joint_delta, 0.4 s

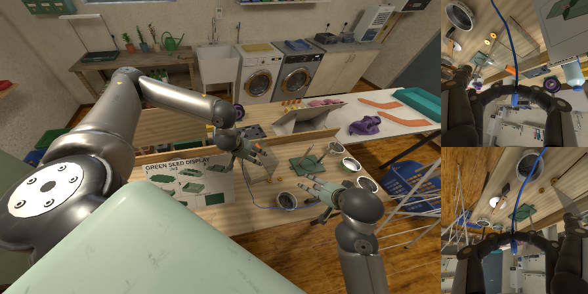R joints 5 21 -25 131 15 -98 -69, 515 -182 295, 56 -4 -83, 8 100 1, 1, tips 0 -13 129, 23 86 141, 0 6 132, -23 86 141. L joints 88 49 -97 132 -71 -40 75, 513 157 320, 57 -11 -82, 7 99 -9, 0, tips 0 12 129, 23 -78 145, 0 -6 131, -23 -78 145. Torso joints 916. Base. Camera 119 41 837, 53 34 -78, 53 -85 0

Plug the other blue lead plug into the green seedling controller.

R504502521505515514456499t500503498i500501499m500494496r500502499 L501500500500499501501500t500495497i500500500m500508495r500500500 B500500500
